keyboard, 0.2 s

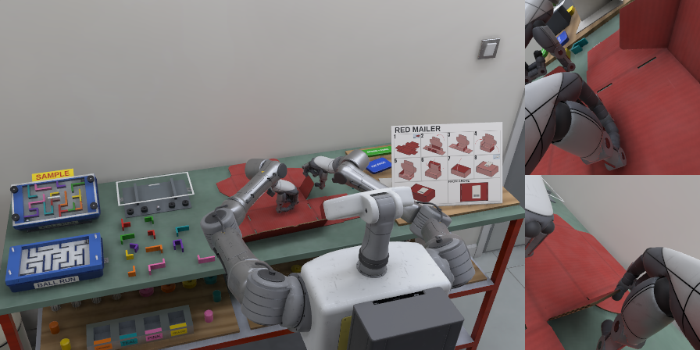R 204 1230 1729, -25 94 23, -70 -34 63, 17, tips 16 28 122, 17 74 124, 7 47 80, -11 44 71. L 104 1273 1602, 0 100 0, -90 0 -45, 0, tips 19 -43 119, 21 -52 119, 7 -48 68, -11 -47 60. Base. Camera 1274, 1 57 82, 100 -1 0

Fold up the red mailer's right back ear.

R> a21 r13 s9 i2 q7 j2 x1 L> thumb 0 0 -1
